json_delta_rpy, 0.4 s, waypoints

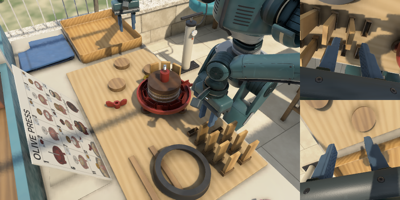R 390 -331 222, 0 0 -100, 98 -18 0, 47. L 387 230 148, 0 1 -100, -1 -100 -1, 34. Base. Camera 768 524 694, -35 -61 -71, -86 51 -1

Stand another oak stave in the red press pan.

{"right": {"position": {"x": -0.1, "y": 0.0, "z": -0.3}}, "left": {"position": {"x": -0.7, "y": -0.6, "z": -36.9}, "rotation": {"roll": 0.0, "pitch": 0.0, "yaw": -0.4}}, "base": {"forward": -0.1, "left": -0.1, "turn_left": 0.0}}
